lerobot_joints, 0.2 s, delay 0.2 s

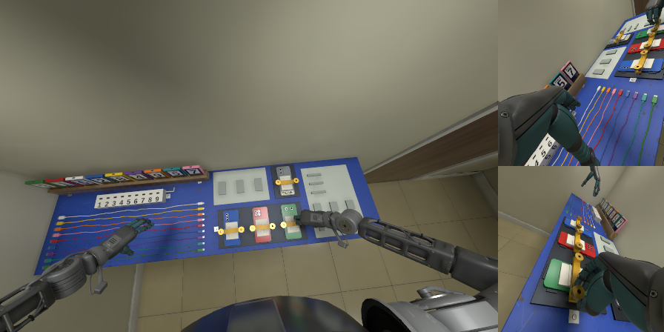R joints -26 71 -34 116 74 -20 -53, 215 -265 42, -1 1 -100, 37 93 0, 18, tips 5 30 123, 24 63 125, 6 63 125, -10 42 56. L joints 41 106 -100 124 -7 2 66, 252 414 155, 0 0 -100, -82 57 0, 96, tips 15 12 123, 21 -106 124, 4 -106 125, -13 -107 122. Torso joints 584. Base. Head -9 69. Camera 216 -8 865, 36 -5 -93, -15 -99 0
{"right_j1.pos": -26.3, "right_j2.pos": 70.7, "right_j3.pos": -34.5, "right_j4.pos": 115.8, "right_j5.pos": 74.3, "right_j6.pos": -20.0, "right_j7.pos": -53.0, "right_grip.pos": 19, "right_thumb_x.pos": 5.4, "right_thumb_y.pos": 30.1, "right_thumb_z.pos": 122.8, "right_index_x.pos": 24.4, "right_index_y.pos": 63.5, "right_index_z.pos": 125.4, "right_middle_x.pos": 6.2, "right_middle_y.pos": 62.9, "right_middle_z.pos": 124.5, "right_ring_x.pos": -10.0, "right_ring_y.pos": 42.2, "right_ring_z.pos": 55.8, "left_j1.pos": 40.5, "left_j2.pos": 106.2, "left_j3.pos": -100.1, "left_j4.pos": 124.4, "left_j5.pos": -7.4, "left_j6.pos": 1.8, "left_j7.pos": 65.8, "left_grip.pos": 100, "left_thumb_x.pos": 15.0, "left_thumb_y.pos": 12.0, "left_thumb_z.pos": 123.1, "left_index_x.pos": 21.1, "left_index_y.pos": -105.7, "left_index_z.pos": 124.2, "left_middle_x.pos": 4.0, "left_middle_y.pos": -106.2, "left_middle_z.pos": 125.3, "left_ring_x.pos": -12.5, "left_ring_y.pos": -106.9, "left_ring_z.pos": 121.5, "t1.pos": 584.5, "forward.pos": 0.0, "left.pos": 0.0, "turn_left.pos": 0.0, "pan.pos": -8.6, "tilt.pos": 68.7}

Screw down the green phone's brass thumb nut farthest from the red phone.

{"right_j1.pos": -26.4, "right_j2.pos": 70.8, "right_j3.pos": -34.5, "right_j4.pos": 115.9, "right_j5.pos": 73.9, "right_j6.pos": -20.0, "right_j7.pos": -52.7, "right_grip.pos": 30, "right_thumb_x.pos": 9.5, "right_thumb_y.pos": 24.5, "right_thumb_z.pos": 123.3, "right_index_x.pos": 24.2, "right_index_y.pos": 68.8, "right_index_z.pos": 125.2, "right_middle_x.pos": 6.2, "right_middle_y.pos": 69.3, "right_middle_z.pos": 124.7, "right_ring_x.pos": -10.0, "right_ring_y.pos": 41.2, "right_ring_z.pos": 58.8, "left_j1.pos": 40.5, "left_j2.pos": 106.2, "left_j3.pos": -100.0, "left_j4.pos": 124.4, "left_j5.pos": -7.4, "left_j6.pos": 1.8, "left_j7.pos": 65.7, "left_grip.pos": 100, "left_thumb_x.pos": 15.0, "left_thumb_y.pos": 12.0, "left_thumb_z.pos": 123.1, "left_index_x.pos": 21.1, "left_index_y.pos": -105.6, "left_index_z.pos": 124.2, "left_middle_x.pos": 4.0, "left_middle_y.pos": -106.2, "left_middle_z.pos": 125.3, "left_ring_x.pos": -12.6, "left_ring_y.pos": -106.9, "left_ring_z.pos": 121.5, "t1.pos": 584.5, "forward.pos": 0.0, "left.pos": 0.1, "turn_left.pos": 0.0, "pan.pos": -8.8, "tilt.pos": 68.7}
